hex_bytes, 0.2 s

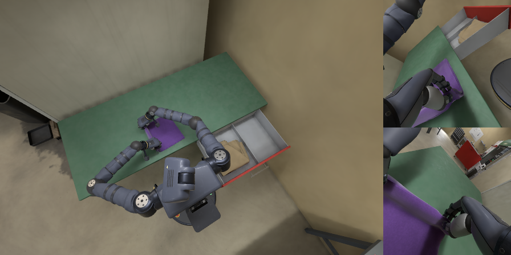R -352 1289 535, -8 99 10, -88 -3 -47, 4, tips 15 40 123, 21 60 126, 4 59 125, -12 54 122, -27 55 109. L -244 1284 363, 2 100 1, -84 2 -54, 5, tips 15 -39 123, 22 -60 126, 4 -59 126, -13 -55 123, -28 -55 110. Base. Camera 2183, 1 92 38, 100 -1 0

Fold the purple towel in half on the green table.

7EA78E79B7FA8007E0FFF8008008008008008008008008008008008008008008007FA78179A7FF8007F1FFF800800800800800800800800800800800800800800800800800800
